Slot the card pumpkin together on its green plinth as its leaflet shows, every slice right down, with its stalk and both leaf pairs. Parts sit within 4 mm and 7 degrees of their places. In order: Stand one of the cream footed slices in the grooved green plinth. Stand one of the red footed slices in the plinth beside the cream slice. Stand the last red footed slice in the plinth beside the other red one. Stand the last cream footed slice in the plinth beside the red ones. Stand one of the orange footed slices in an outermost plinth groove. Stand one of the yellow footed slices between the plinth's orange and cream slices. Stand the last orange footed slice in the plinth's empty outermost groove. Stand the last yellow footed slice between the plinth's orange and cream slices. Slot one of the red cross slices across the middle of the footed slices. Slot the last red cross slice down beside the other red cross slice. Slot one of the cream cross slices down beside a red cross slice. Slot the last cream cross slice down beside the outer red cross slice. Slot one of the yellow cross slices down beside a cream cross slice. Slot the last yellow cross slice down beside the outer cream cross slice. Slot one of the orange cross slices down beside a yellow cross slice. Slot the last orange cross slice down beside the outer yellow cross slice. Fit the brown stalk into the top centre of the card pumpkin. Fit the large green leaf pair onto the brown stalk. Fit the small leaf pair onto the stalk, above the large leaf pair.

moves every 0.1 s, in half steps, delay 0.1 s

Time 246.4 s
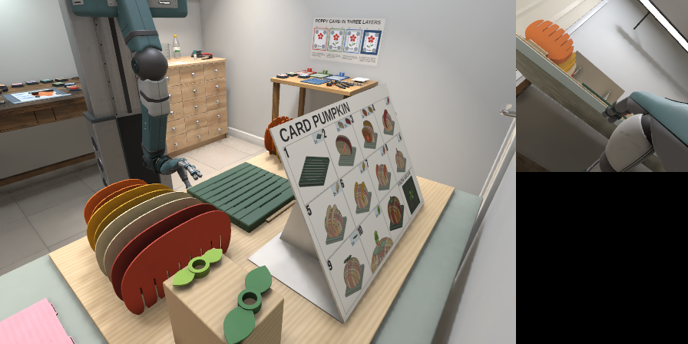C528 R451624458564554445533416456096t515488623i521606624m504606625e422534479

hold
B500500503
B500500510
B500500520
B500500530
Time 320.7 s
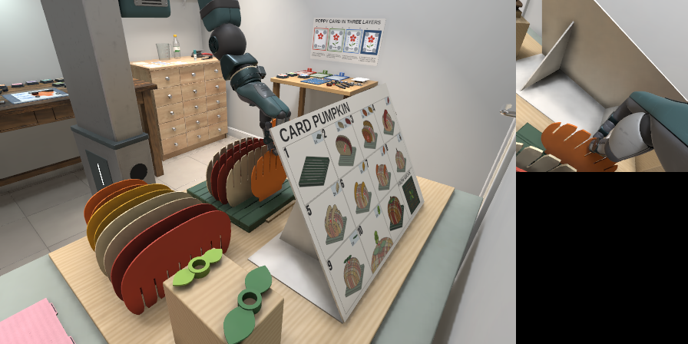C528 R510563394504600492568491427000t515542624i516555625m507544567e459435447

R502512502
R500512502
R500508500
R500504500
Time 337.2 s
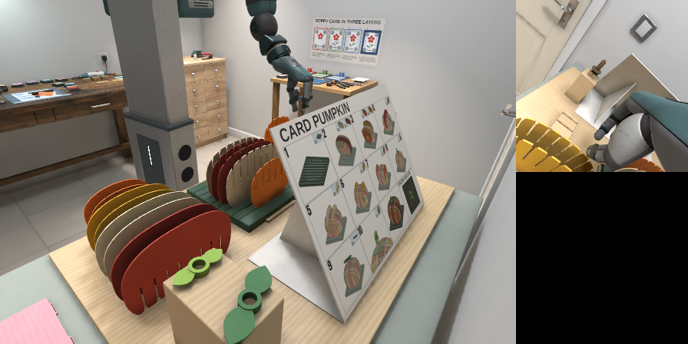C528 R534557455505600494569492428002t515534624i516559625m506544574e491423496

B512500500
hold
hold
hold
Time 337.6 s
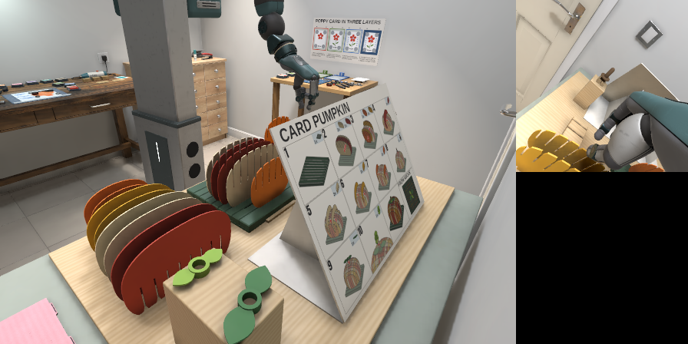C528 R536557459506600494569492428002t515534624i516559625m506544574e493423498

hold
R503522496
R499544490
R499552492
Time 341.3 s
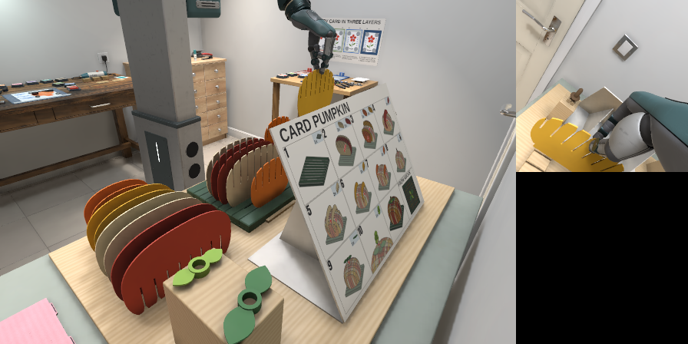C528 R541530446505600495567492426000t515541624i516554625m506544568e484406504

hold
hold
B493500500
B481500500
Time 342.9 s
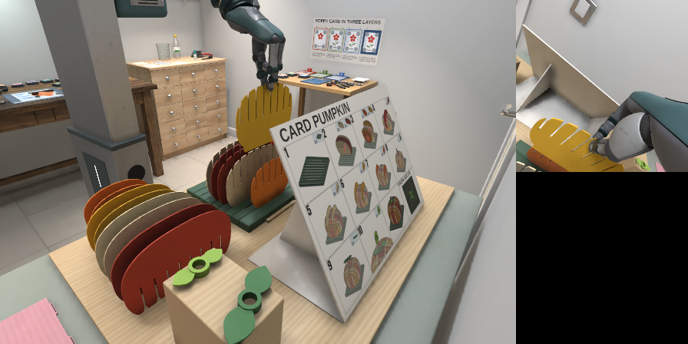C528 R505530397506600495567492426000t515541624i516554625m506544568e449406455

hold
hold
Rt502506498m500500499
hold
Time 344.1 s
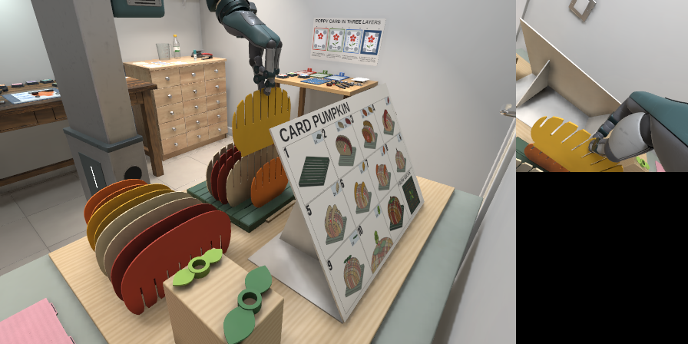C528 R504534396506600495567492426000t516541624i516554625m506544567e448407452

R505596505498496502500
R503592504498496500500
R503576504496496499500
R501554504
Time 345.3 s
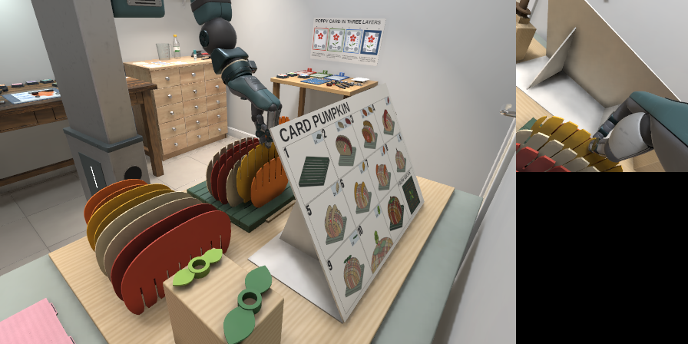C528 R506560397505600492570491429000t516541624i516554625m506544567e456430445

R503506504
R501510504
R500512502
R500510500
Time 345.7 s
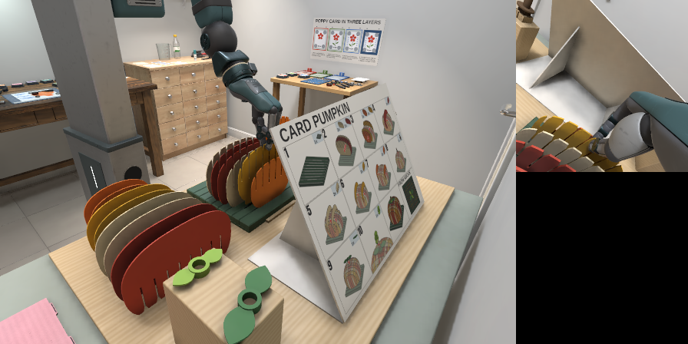C528 R506562398505600492570491429000t516541624i516554625m506544567e457431445

R500508500t500506498
hold
R496502497
R495500493
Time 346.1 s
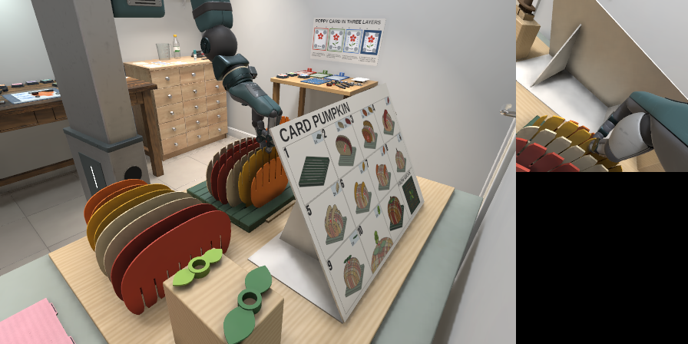C528 R506564398505600492570491429000t515542624i516554625m506544567e457433444

R493500493500502500500
R491500493
R491500493500502500500
R493502493
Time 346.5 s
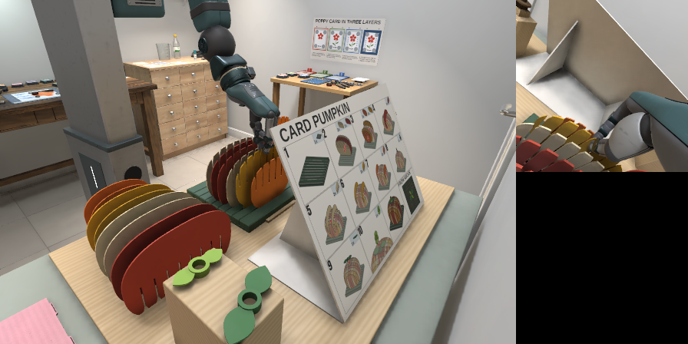C528 R505564396505600492569491428000t515542624i516554625m506544567e456432443

R495506493
R496510497
R500512502
R503508504
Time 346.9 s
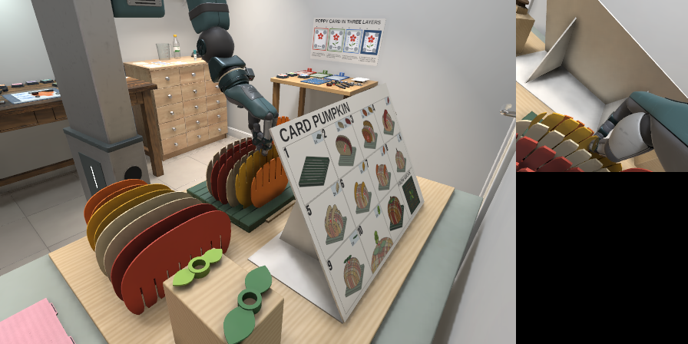C528 R504565395505600492569491428000t515542624i516554625m506544567e456433443

R502504502
hold
hold
Rt500502499i500497499
Rt500501500i500499500
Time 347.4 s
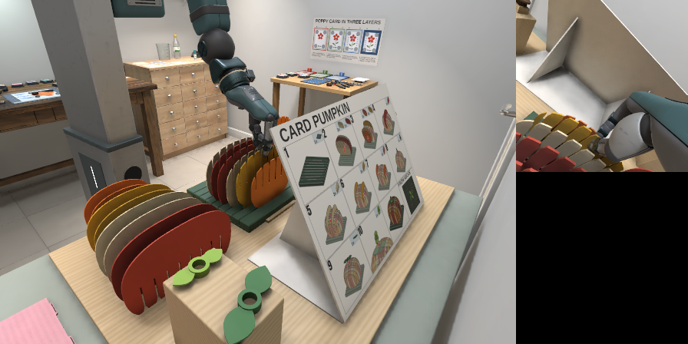C528 R504565396505600492569491428000t515542624i516554625m506544567e457434443

Rt500499500i500502500
Rt500497500i500503500
hold
hold
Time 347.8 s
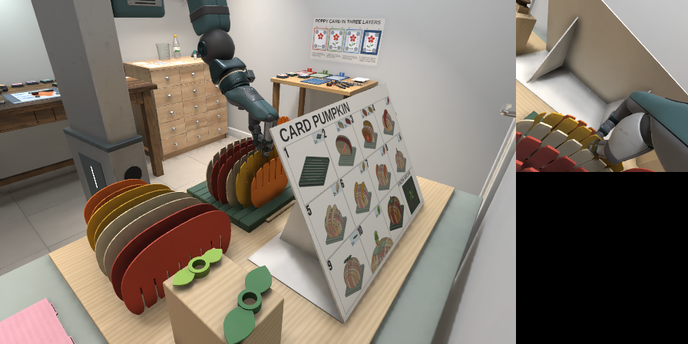C528 R504565396505600492569491428000t515540624i516556625m506544567e457434443

Rt500498500m500500502
Rt500498500m500500505
R500490500t500497500i499501500m500500505
R500474500m500500505
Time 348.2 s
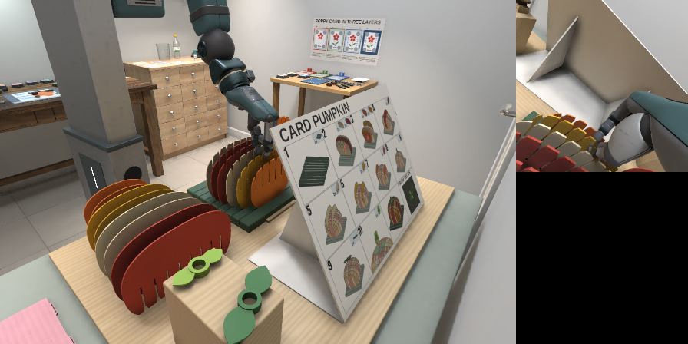C528 R504565396505600492569491428000t515537624i516557625m506544571e456433443

R490468511t500497500i499502500m500500502
R474472531i500502500m500500502
R455480550502502500500
R441488565502504498500
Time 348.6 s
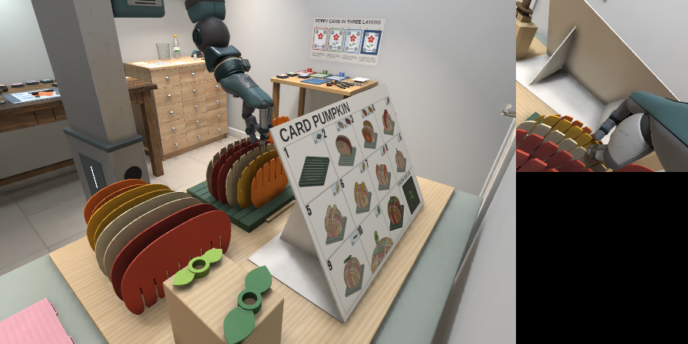C528 R501559400505600492569491428002t515534624i516559625m506544574e455428444

R432494574502504498500
R432496574
R441496565504502501500
R455498548
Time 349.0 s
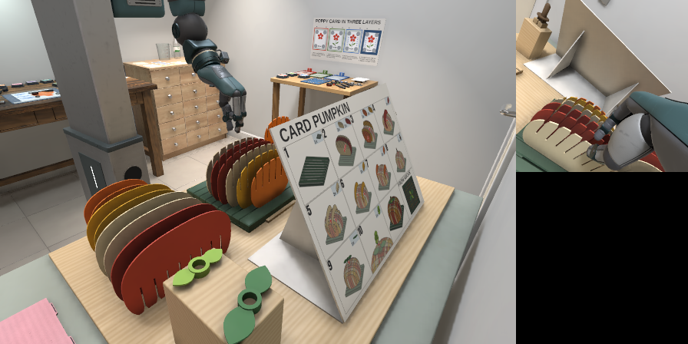C528 R485557417506600494567491426002t515534624i516559625m506544574e453420447

R472500531502502500500
hold
hold
hold
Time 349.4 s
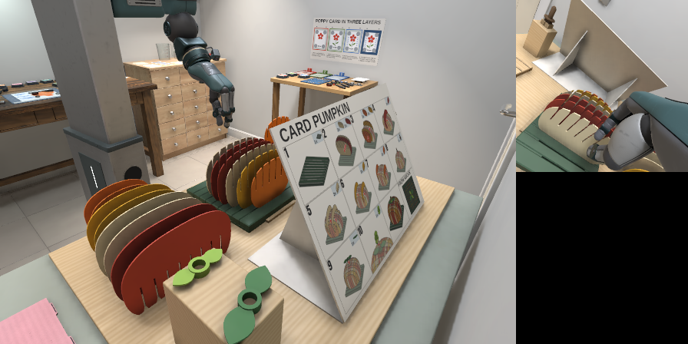C528 R481557420506600494566492426002t515534624i516559625m506544574e452419447

hold
B503500500
B512500501
B525500502
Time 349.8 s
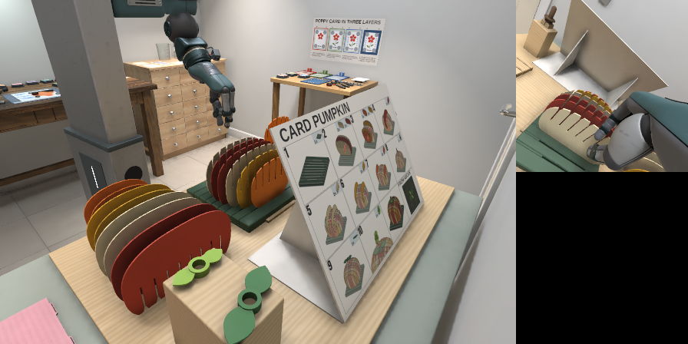C528 R481557421506600495566492426002t515534624i516559625m506544574e453419447

B538500502
B549500503
B557500504
B561500504
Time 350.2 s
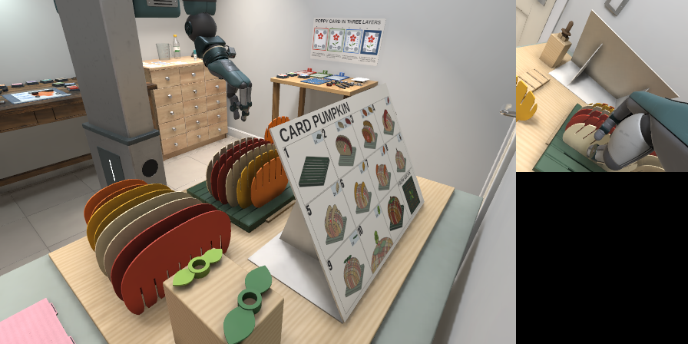C528 R493557436506600495567492426002t515534624i516559625m506544574e462419460

B563500504
B562500505
B557500505
B550500504
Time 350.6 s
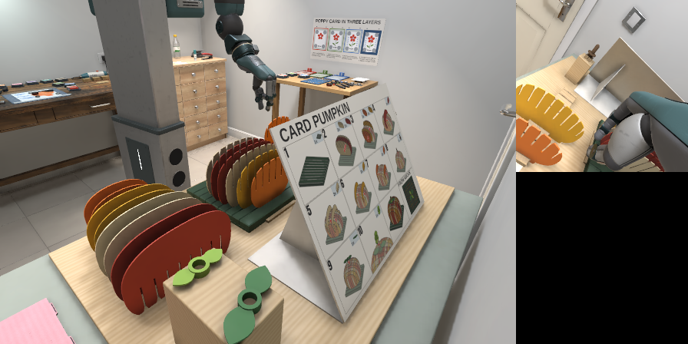C528 R511557462505600494568492427002t515534624i516559625m506544574e481419487

B541500503
B529500502
B515500501
hold
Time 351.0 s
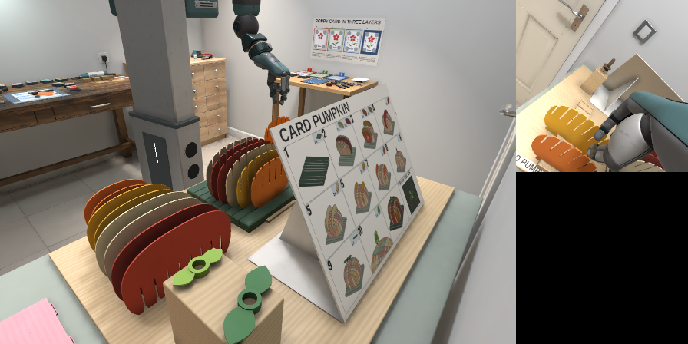C528 R519557473505600494568492428002t515534624i516559625m506544574e488419498

hold
hold
hold
hold
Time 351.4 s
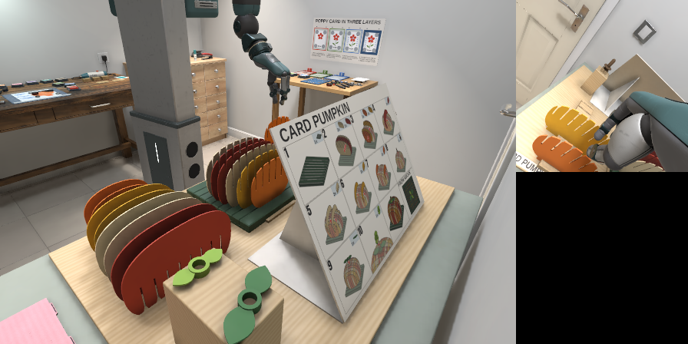C528 R518557473506600495568492428002t515534624i516559625m506544574e489419499

hold
hold
R501514496
R503530494500500502500
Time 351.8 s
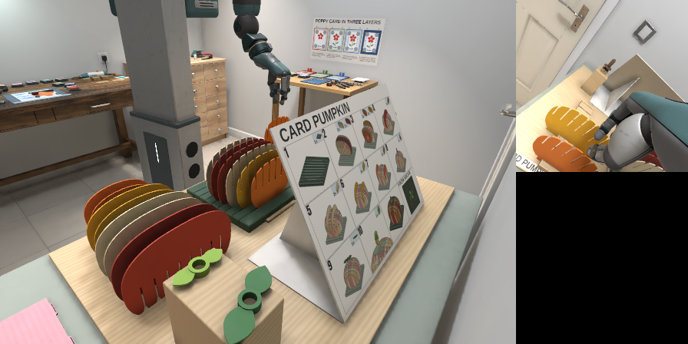C528 R518558473506600495568492427002t515534624i516559625m506544574e489420498

R503544494
R501550496
R500544498500500500500
R500534498
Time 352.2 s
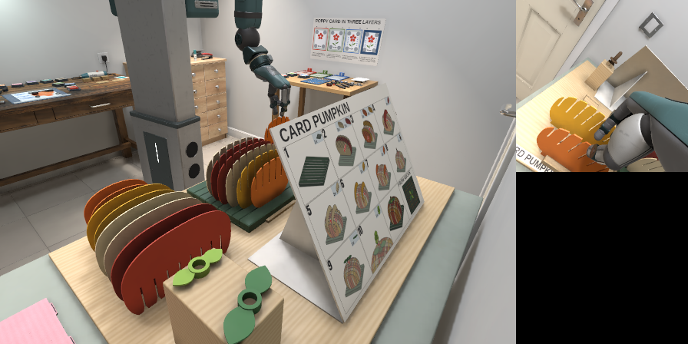C528 R519567472505600495569493428002t515534624i516559625m506544574e491427496

R500518500
hold
hold
Rt500505500i500495500
hold
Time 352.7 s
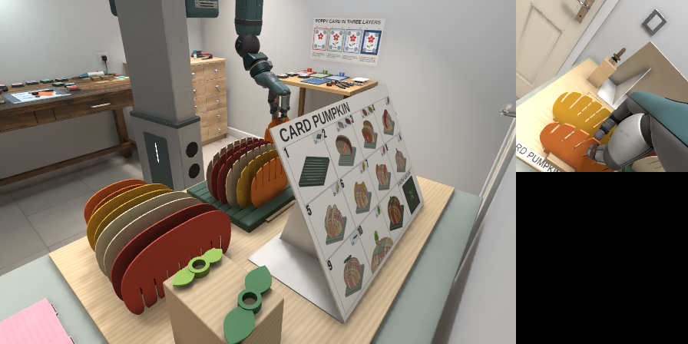C528 R519571472505600495569493428002t515534624i516559625m506544574e492432495

Rt500505500i500495500
Rt500504500i501494500
Rt500504500
Rt500501499i500498499
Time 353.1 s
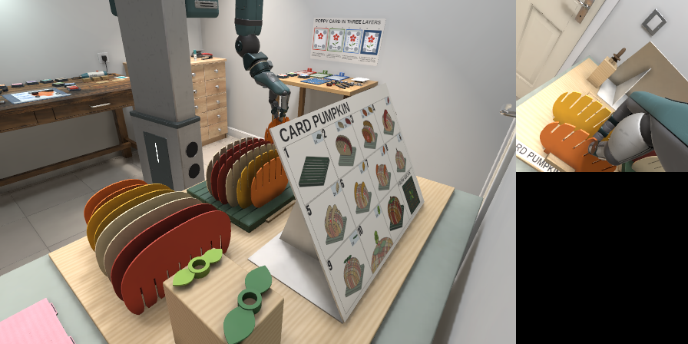C528 R519571472505600495569493428000t515539624i516554626m506544574e492432495

Rt501505498i501495498m500500498
Rm500500497
Rm500500497
R500498500m500500497
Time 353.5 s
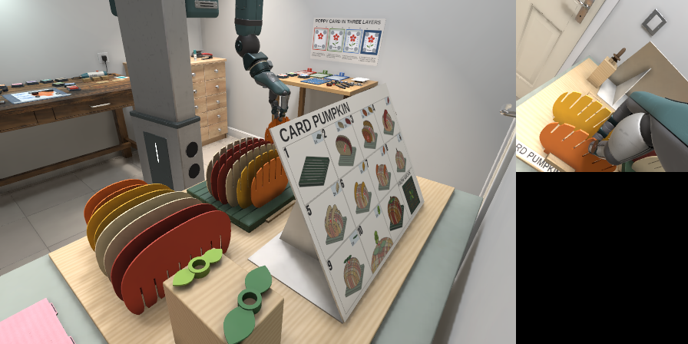C528 R519571472505600495569493428000t515540624i517553626m506544572e492432495

R500482500m500500497
R500464500m500500497
R500450500
R500440500
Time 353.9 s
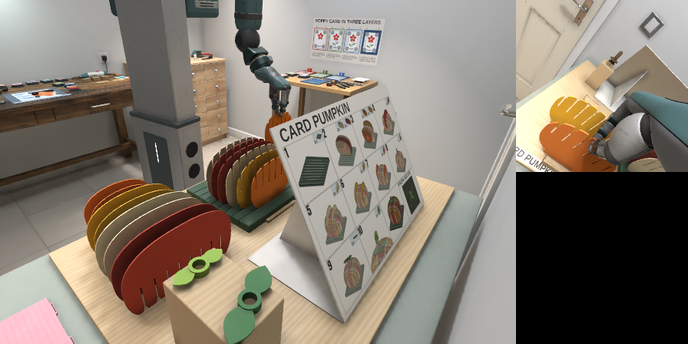C528 R519564472505600495569493428000t515540624i517553626m506544568e491425496

R500422500
R500406500
R500400500
R500404502
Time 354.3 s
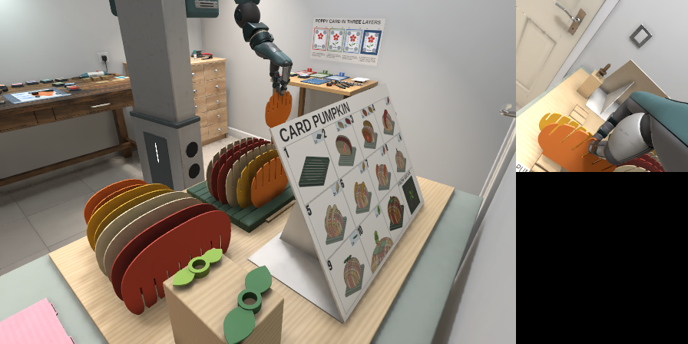C528 R519545472505600494569492428000t515540624i517553626m506544568e484407503

R500424502
R502448502
R502474502
hold
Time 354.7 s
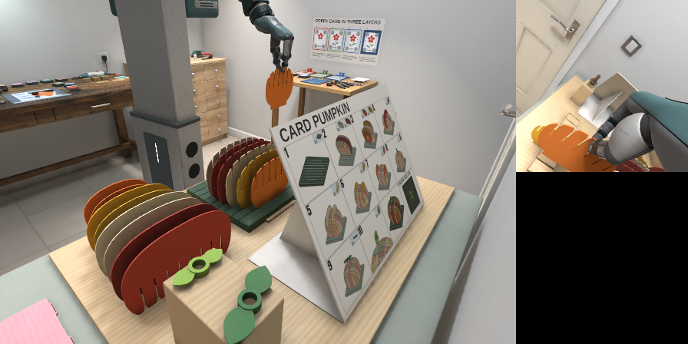C528 R519533472505600495569493428000t515540624i517553626m506544568e479398509

hold
hold
B497500500
B488500499
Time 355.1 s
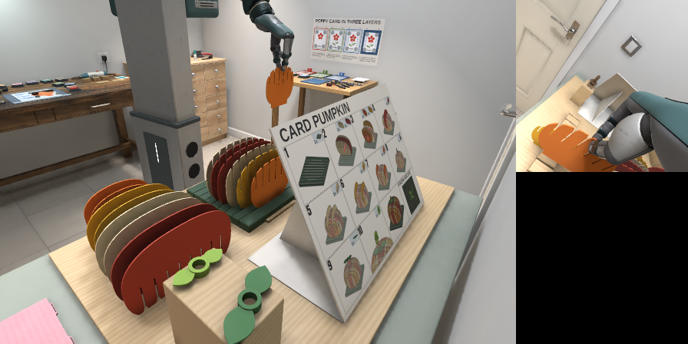C528 R519533472505600495569493428000t515540624i517553626m506544568e478397510

B476500498
B463500497
B452500497
B444500496
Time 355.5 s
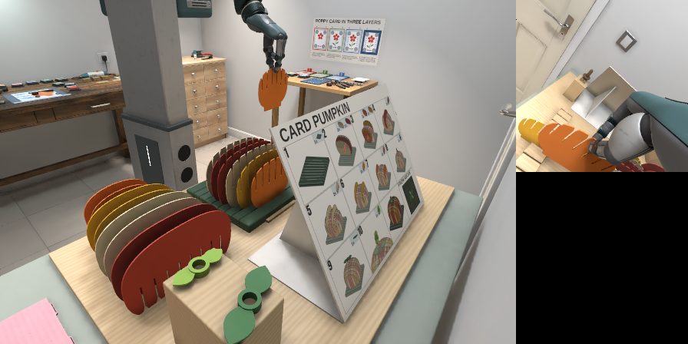C528 R510533459505600495568493427000t515540624i517553626m506544568e469397497

B439500495
B437500495
B438500495
B441500495
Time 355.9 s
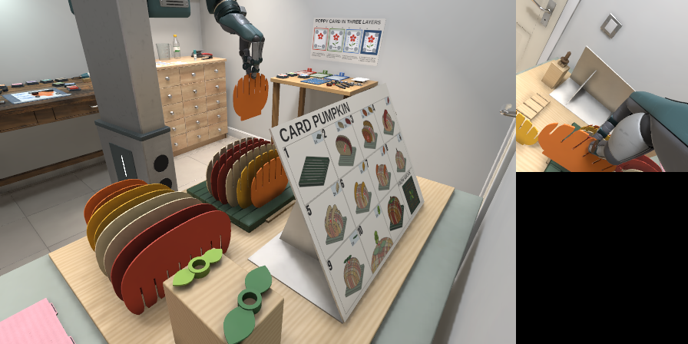C528 R494533436505600495567493426000t515540624i517553626m506544568e454397474

B447500496
R502498502 B456500496
B467500497
B479500499
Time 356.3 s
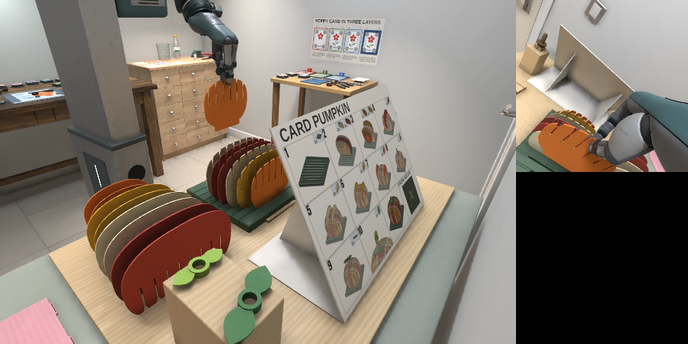C528 R481533419505600495566493426000t515540624i517553626m506544568e442397458

hold
hold
hold
hold
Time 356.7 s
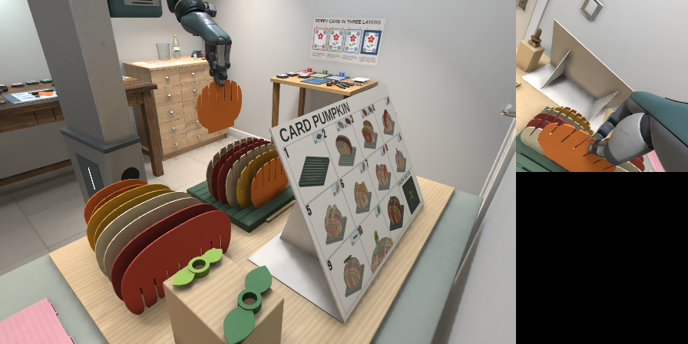C528 R480532418505600495566493426000t515540624i517553626m506544568e440397456

hold
R498524500 B500500500
R502550502498500500500
R502578500
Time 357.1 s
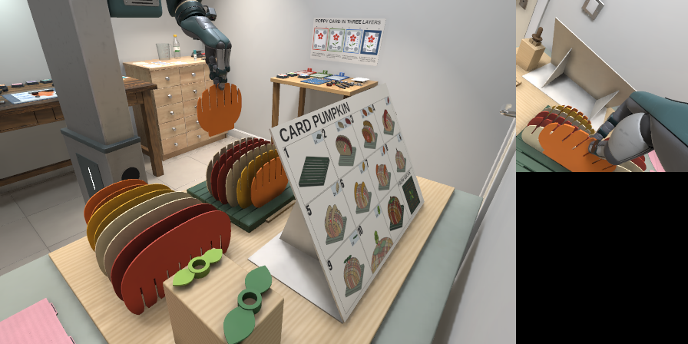C528 R480538418505600494567492426000t515540624i517553626m506544568e443401454

R500594498496500497500
R498590500
R500574502496500497500
R500554502
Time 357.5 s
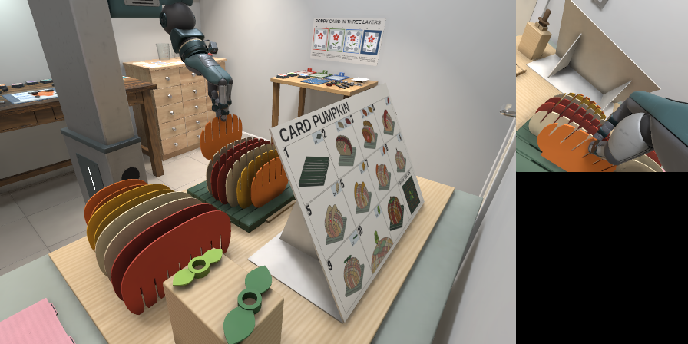C528 R480556418506600493567490426000t515540624i517553626m506544568e451419445

R500538502
R500524500500500500500
R500514500
R500506500
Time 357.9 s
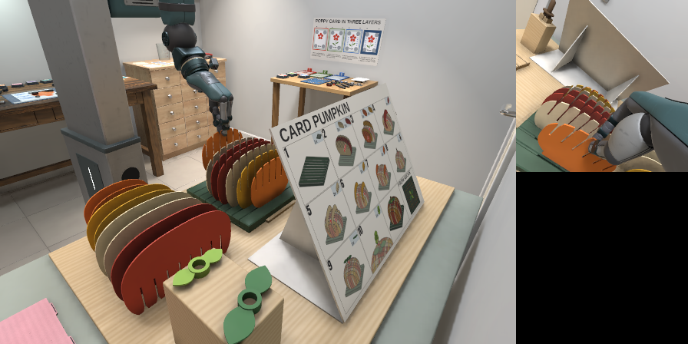C528 R480562418507599492567490426000t515540624i517553626m506544568e453424443

hold
hold
R498502500
R496506499
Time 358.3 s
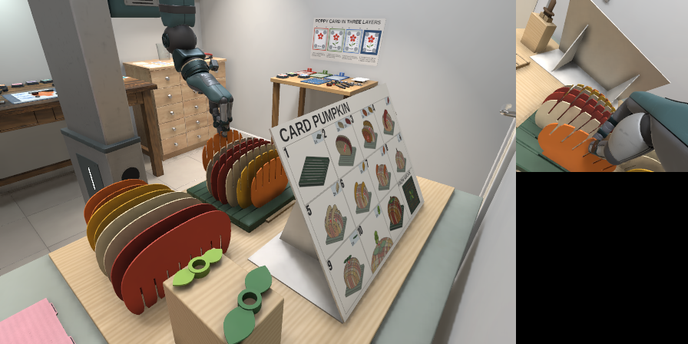C528 R480563418507599492567490426000t515540624i517553626m506544568e453425443

R498508500
R498510500500502500500
R498510500
R500510500
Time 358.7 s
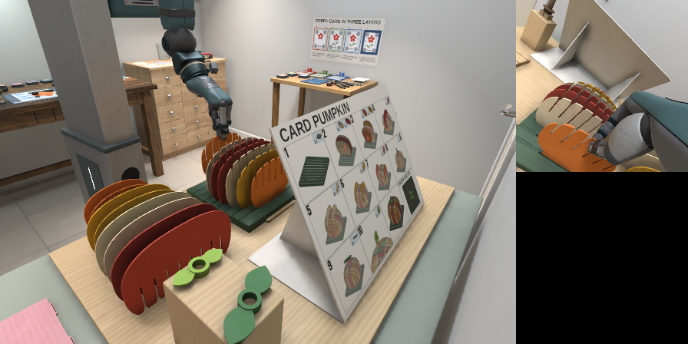C528 R480565417507599492566490426000t515540624i517553626m506544568e453427442

R500508500500500500500
R500506500
R503502504
R507500509500498500500
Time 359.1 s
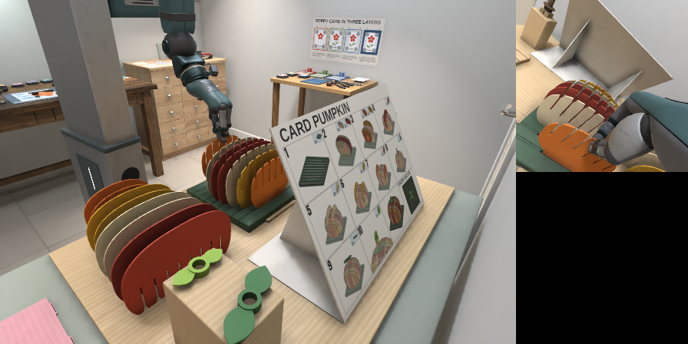C528 R480566418507599492566490426000t515540624i517553626m506544568e454429442

R509500509500496500500
R511500510500496500500
R511500510500496500500
R509500511
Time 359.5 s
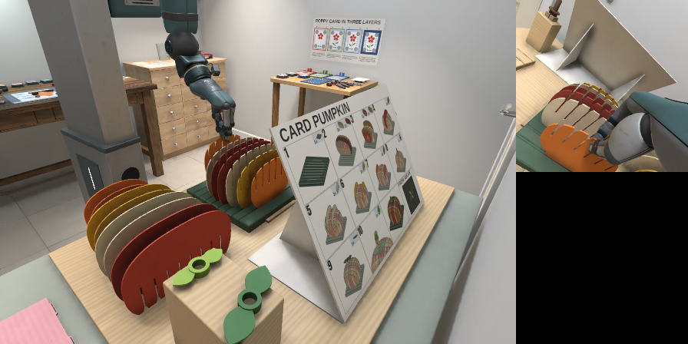C528 R482566420507599492568490428000t515540624i517553626m506544568e455428443

R505506509500498500500
R502510502t502505499m500500499
R499510496
R495506493500502500500
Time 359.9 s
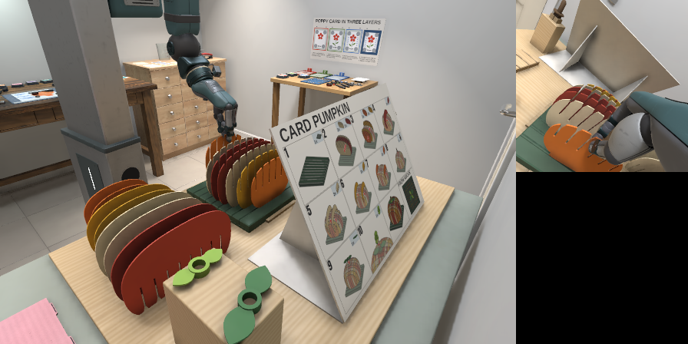C528 R483567420507599492569490428000t516541624i517553625m506544567e456430443

hold
hold
hold
R500484500
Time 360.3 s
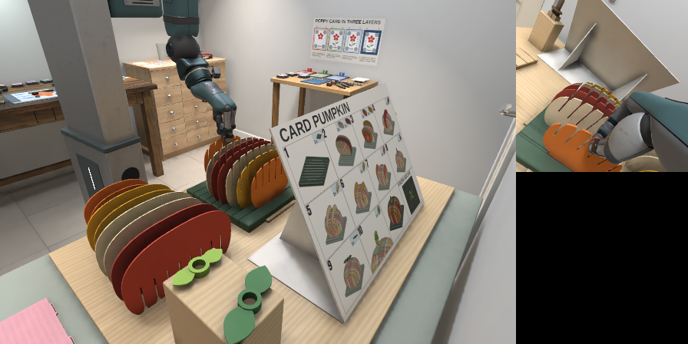C528 R482568420507599492568490428000t516540624i517553626m506544567e455430443

R498470500
R498476500
hold
hold
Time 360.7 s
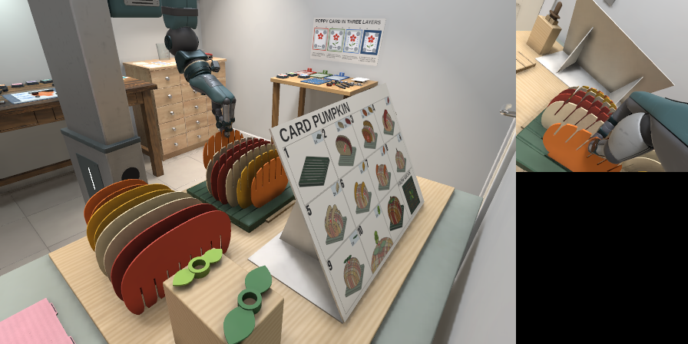C528 R482564420507599492568490428000t516540624i517553626m506544567e454426444

hold
R504500503
R506502503
R506506503502498500500
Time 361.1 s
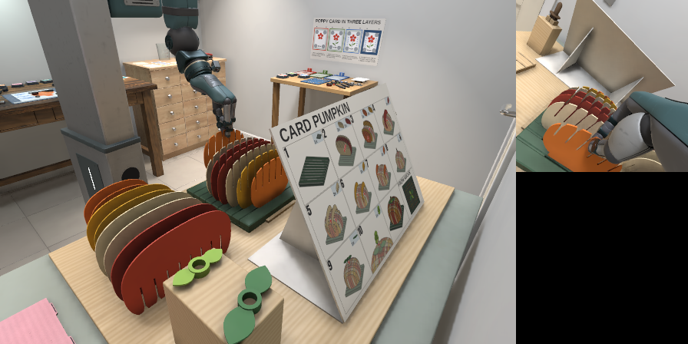C528 R482564420507599493568490428000t516540624i517553626m506544567e455426444

R506510503
R504512503
R500514502
R500512500
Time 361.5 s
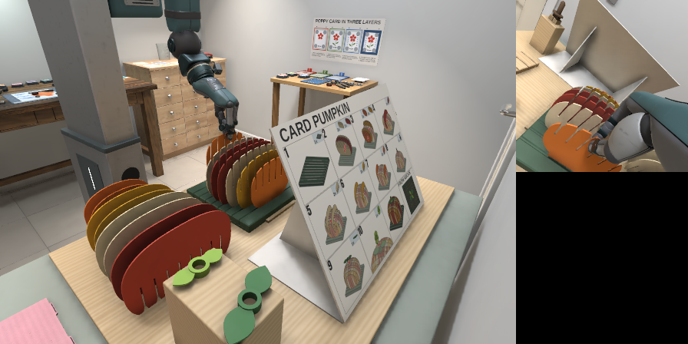C528 R483566421507600493569491428000t516540624i517553626m506544567e456429444

R500506498500500500500
R495502495500502500500
R491502493
R491502491500504500500
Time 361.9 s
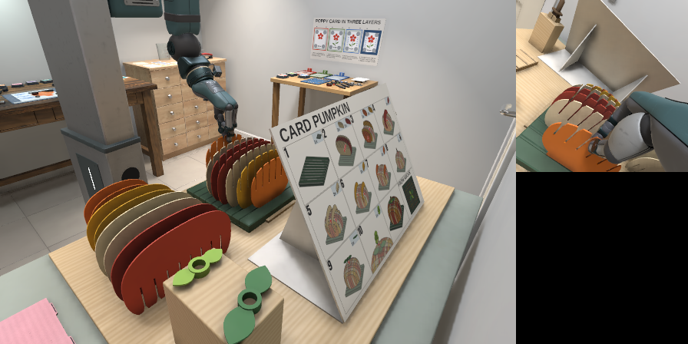C528 R482567420507600493568490427000t516540624i517553626m506544567e455429443

R491500489
R489500488500504500500
R489500488
R489500490500504500500
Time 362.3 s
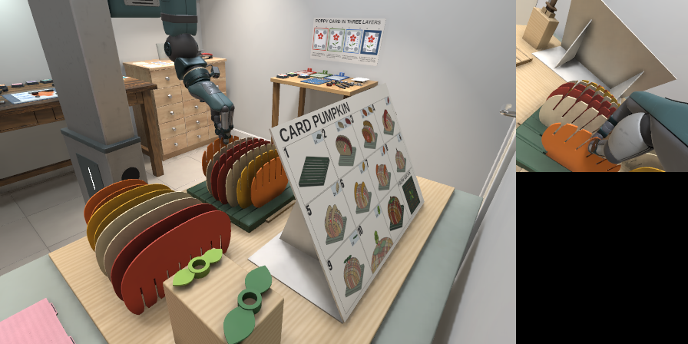C528 R481567418507600493566490426000t516540624i517553626m506544567e454430442

R489500490
R493504493
R498508498
R501508504
